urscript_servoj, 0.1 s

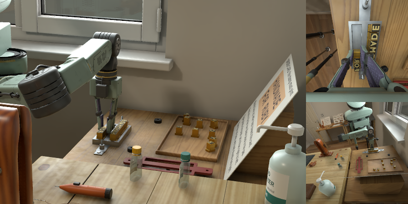R joints 65 102 -68 139 -66 95 1, 513 42 40, 0 0 -100, 97 -23 0, 18. Torso joints 575. Base. Camera 635 -1395 585, 1 95 -31, 100 0 4
servoj([1.1272, 1.7844, -1.1879, 2.4255, -1.1436, 1.6499, 0.0172])
rq_move(218)
set_torso([0.575])
set_base([0.000, 0.000, 0.0000])

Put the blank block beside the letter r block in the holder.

servoj([1.1280, 1.7847, -1.1868, 2.4256, -1.1428, 1.6512, 0.0164])
rq_move(226)
set_base([0.000, 0.000, 0.0003])
